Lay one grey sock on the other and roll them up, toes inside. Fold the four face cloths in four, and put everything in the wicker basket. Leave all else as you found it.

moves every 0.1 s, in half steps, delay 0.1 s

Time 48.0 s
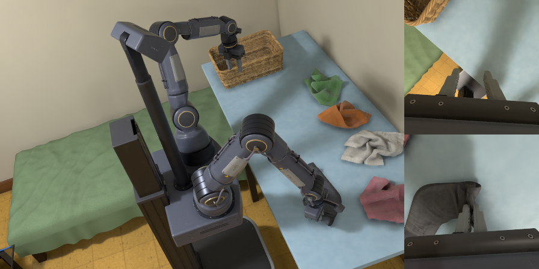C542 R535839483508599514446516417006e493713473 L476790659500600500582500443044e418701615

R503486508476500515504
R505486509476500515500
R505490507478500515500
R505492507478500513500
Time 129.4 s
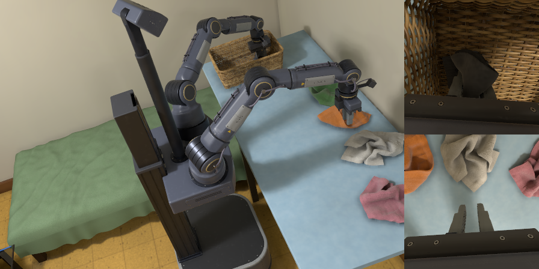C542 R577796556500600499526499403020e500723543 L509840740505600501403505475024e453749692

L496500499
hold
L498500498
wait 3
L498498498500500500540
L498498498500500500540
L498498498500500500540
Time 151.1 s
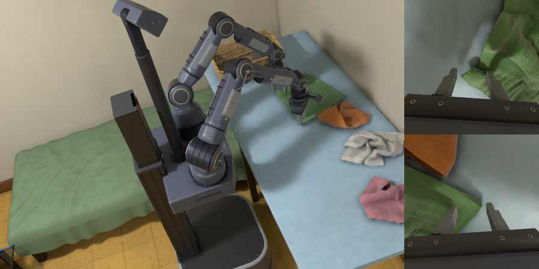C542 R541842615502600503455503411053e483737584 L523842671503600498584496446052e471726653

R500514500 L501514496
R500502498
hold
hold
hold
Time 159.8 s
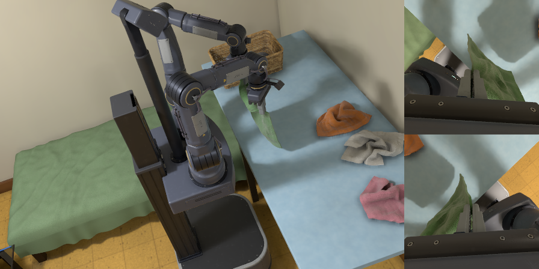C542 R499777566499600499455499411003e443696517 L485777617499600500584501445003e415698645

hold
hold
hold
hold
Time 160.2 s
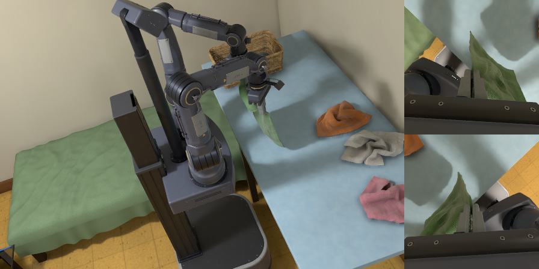C542 R499777566499600499455499411003e443696517 L485777617499600500584501445003e415698645

hold
hold
hold
hold
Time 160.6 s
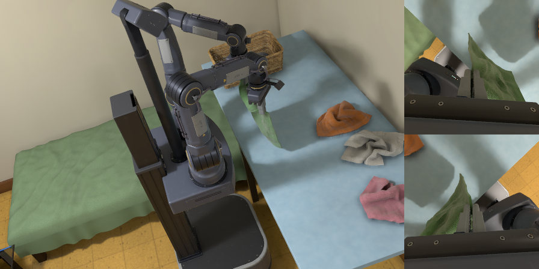C542 R499777566499600499455499411003e443696517 L485777617499600500584501445003e415698645

hold
hold
hold
hold
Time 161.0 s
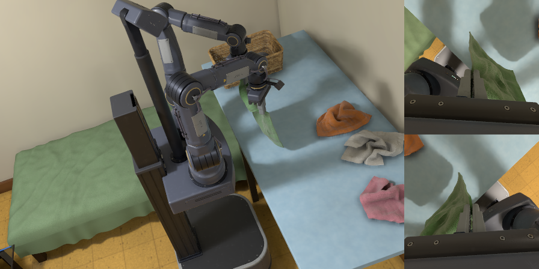C542 R499777566499600499455499411003e443696517 L485777617499600500584501445003e415698645

hold
hold
hold
R483502496 L483502496
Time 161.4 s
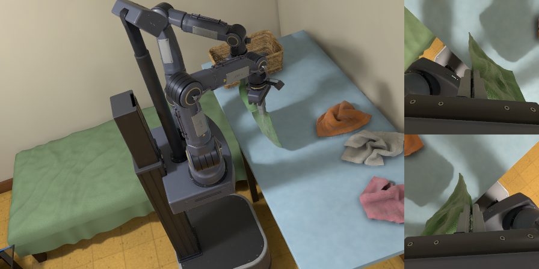C542 R499777566499600499455499411003e443696517 L485777617499600500584501445003e415698645

R468504490 L469504492
R458508487 L458506489
R456514486 L456512490
R468520490500500500500 L471520492
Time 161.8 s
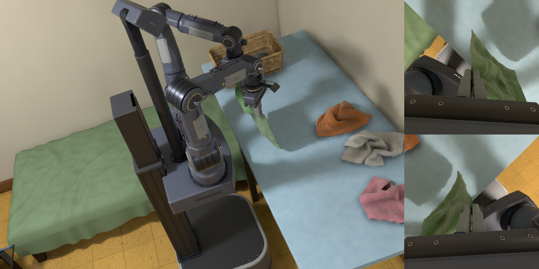C542 R493779564500600499455499411003e444698507 L479779616500600500584500445003e410699648

R490526497 L492524497
R519532506 L519532506
R542536513 L542538513
R552538515 L552540515
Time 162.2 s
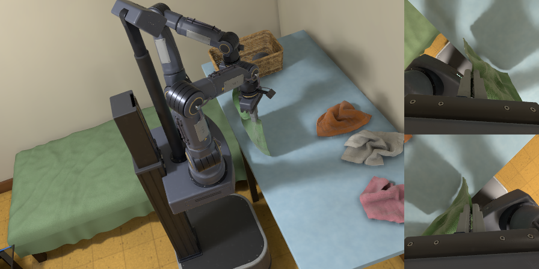C542 R492784564500600500455499411003e443697510 L478784615499600500584501445003e412699647

R552540513 L552540515
R550538512 L548538514
R548538512 L548536512
R546536512 L546536512
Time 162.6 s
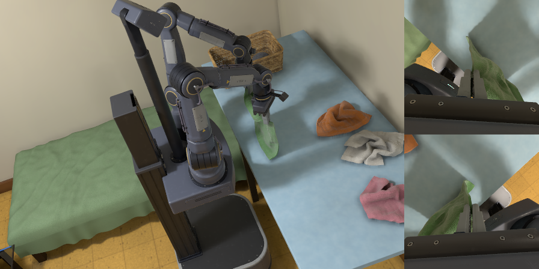C542 R503793567499600499455499411003e446696530 L489793619499600500584501445003e424698641

R544536512 L544536512
R544534512 L544536512
R546536512 L546536512
R546536512 L546536510
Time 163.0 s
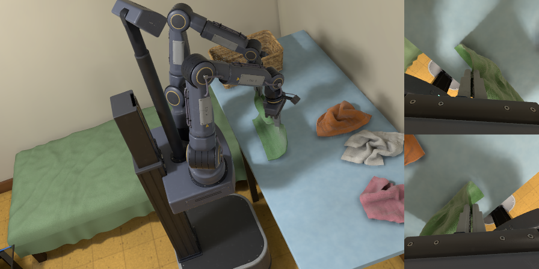C542 R513801570499600499455499411003e454698543 L499801621499600500584501445003e436699636

R544536512 L544536510
R544536512 L544538512
R544538512 L544538512
R544538512e543530535 L544538512
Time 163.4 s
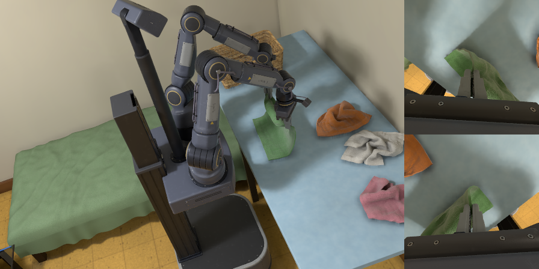C542 R524809572499600499455499411003e465703551 L510809624499600500584501445003e448703633

R544538510e543532533 L544538512
R546538510e546534530 L544538512
R544538510e546534524 L544536510
R538534511e539532521 L538534509
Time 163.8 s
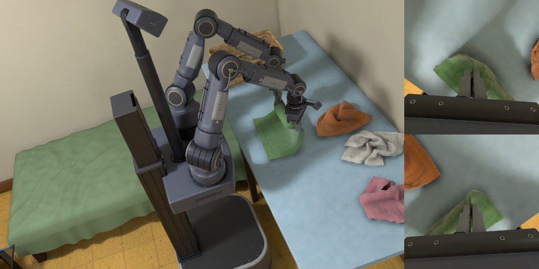C542 R534818575499600499455499411003e474710558 L520818627499600500584501445003e459710632

R531528508e535528518 L531530508
R525522507e526522513 L525522507
R517514504e517516508 L517514504
R508506501e509510505 L508506503
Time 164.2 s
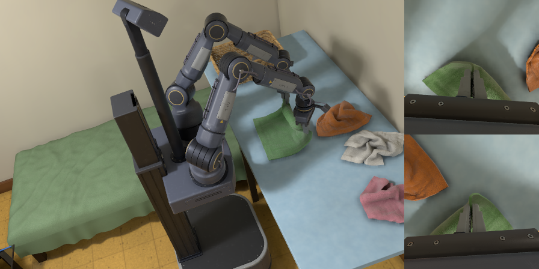C542 R542825577499600499455499411003e483717562 L528825629499600500584501445003e468716632

hold
hold
hold
R490496499502502498500 L492496499500500498500
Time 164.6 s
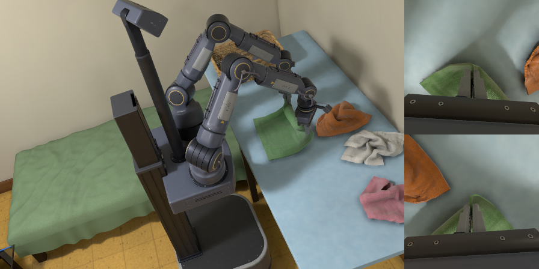C542 R542825577500600500455499411003e483717563 L528825629499600500584501445003e468716632

R479494497504504497500 L488492500497502496500
R467490494506506497500 L480490499497506494500
R459490491506508497500 L474490499497508494500
R450492490507508495500 L466492498495508495500
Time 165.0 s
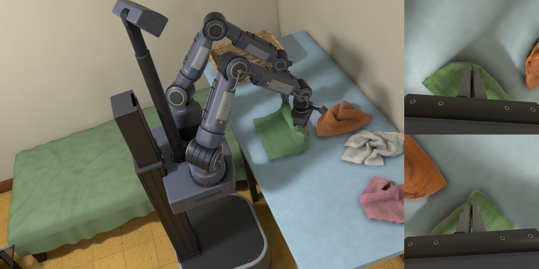C542 R537824577501600503452503412003e480714561 L526824629502600499582497443003e466714633

R444496489509510495500 L459494497493510493500
R440500490513508492500 L455498496490508487500
R442504491515506490500 L453504494488506483500
R444512491519502489500 L448512491485502482500
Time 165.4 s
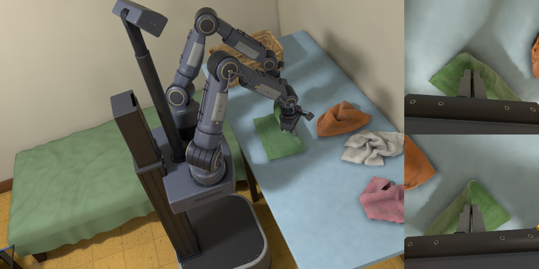C542 R526824575507599510447513416003e473708554 L517824629510599493578488439003e458710638

R446520491522500487500 L446518491483500480500
R450524490524500485500 L448522491483500478500
R455526492524500485500 L452526490483500478500
R463522493521500487500 L462524491485500480500
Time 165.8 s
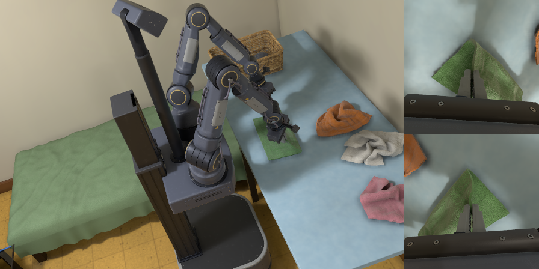C542 R515828573517595526449531420003e472704541 L506828627525595481574469441003e450707647

R471520492517500490500 L471520494486502484500
R475520493517500490500 L471518496486502484500
R475522495519500487500 L473522495486500484500
R475524495521500487500 L473526495485500482500
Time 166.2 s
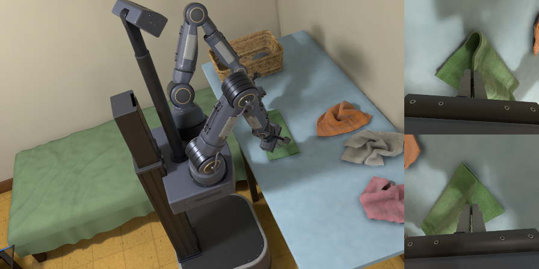C542 R509833572525589538452545425003e484708521 L500833626536589471569454444003e446712661

R477526497522500487500 L477530497485500482500
R480528499522500487500 L479532497485500482500
R484526500519500489500 L484528498488500483500
R490522499513500492500 L490522499490498487500
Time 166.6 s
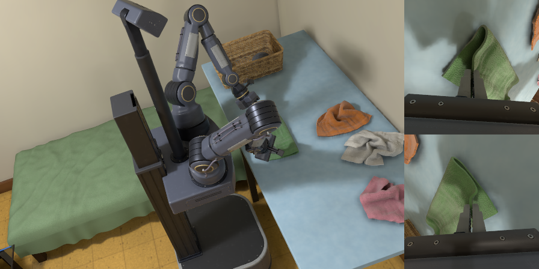C542 R504839571532580551457560432003e499725503 L495839625547580463562440450003e444725680

R494514499509502495500 L494512499493498493500
L496506499
hold
hold
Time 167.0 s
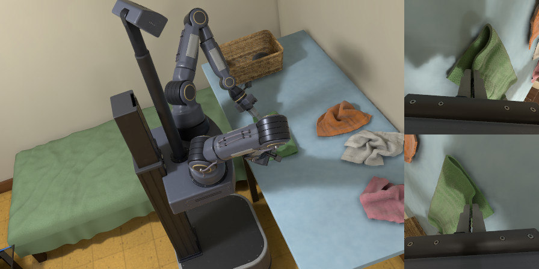C542 R503842571535576555459565436003e505736497 L495842625551576460560435453003e441734689

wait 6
R498498500500500500513 L498498498500500500513
hold
hold
R500500498
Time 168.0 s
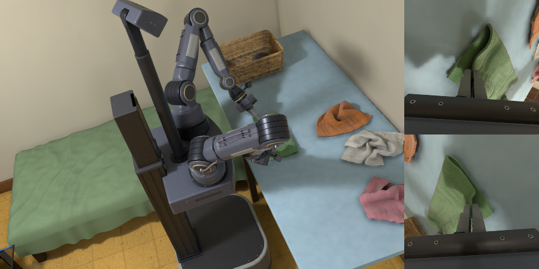C542 R503842571535576554458564436003e505735497 L494842625550577460560436453003e442734688

hold
hold
hold
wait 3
R493492493 L493492505
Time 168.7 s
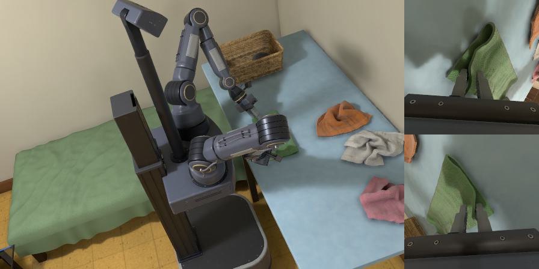C542 R503842571535576554458565436016e505735497 L494842625551577460560436453016e441734688

R486482486 L483482512
R481470478 L476470517
R482464472498498500500 L474464518502502500500
R492458467490492503500 L479456513507508505500
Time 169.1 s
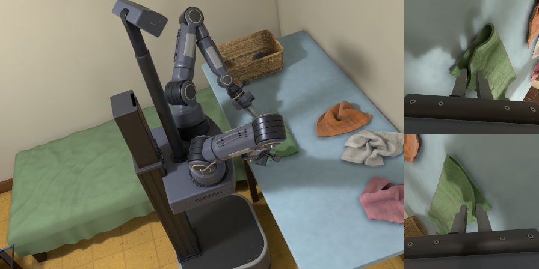C542 R501839568535576554458565436016e501731494 L492838627551577460560436453016e435731689

R502452466483486506500 L489450508512512513500
R512448466479482511500 L496444503516514518500
R518448465478482513500 L500444500519516520500
R522450469475482511500 L500450500519518520500
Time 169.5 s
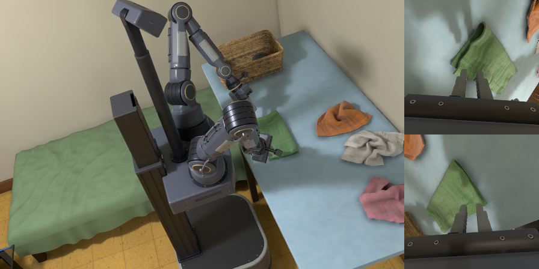C542 R501829561527583548462555426016e479712495 L489828629541583463561445443016e427716677

R526452470475480511500 L502458502518518518500
R530458468477478509500 L504468499518518516500
R529468462479476507500 L505478495518520512500
R531472462480474503500 L509484489517522510500
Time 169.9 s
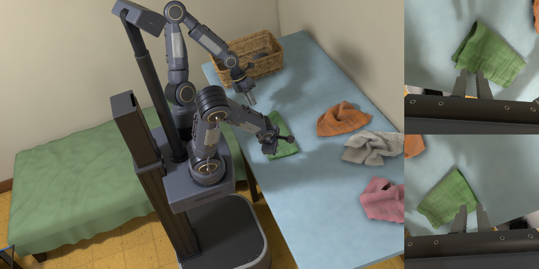C542 R507819555514592536470539413016e463703502 L490819629525592471559462429016e425707664

R535472463480472501500 L512488480517524508500
R537472463480472501500 L516488468517524508500
R539474463482472500500 L519490459517524508500
R544476464482474500500 L522490451515524508500
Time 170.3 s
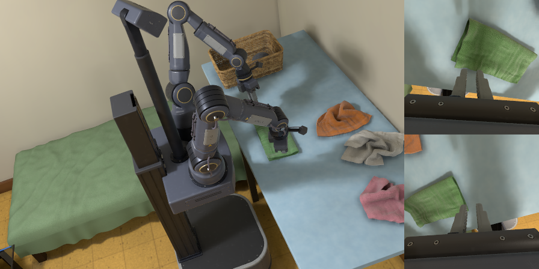C542 R515813547506597524488525404016e463702502 L493816625515597480547475415016e431707662

R548478463482472500500 L525490444515524508500
R550482463482472500500 L528492440515524506500
R551484461482472500500e534512502 L530494434517524506500
R548488465484476500500 L530496436515522506500
